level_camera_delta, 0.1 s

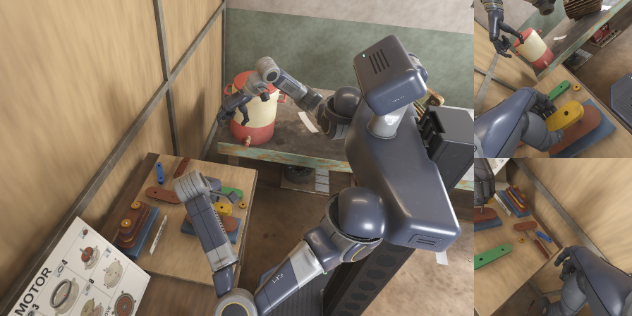R 12 697 915, 0 100 0, -99 0 -16, 42, tips 15 7 118, 15 86 119, 6 43 74, -10 40 66, -21 39 59. L -45 774 599, 0 100 0, -27 0 -96, 28, tips 15 -25 124, 21 -68 126, 4 -68 125, -12 -67 122, -28 -64 109. Base. Camera 912, 3 69 73, 100 -4 0

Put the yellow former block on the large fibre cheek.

Rt500501499i500500500m500500500r500500500l501500500 L500505500499500500485t500472490i500516495m501508497r500504499l500500500 B500500500
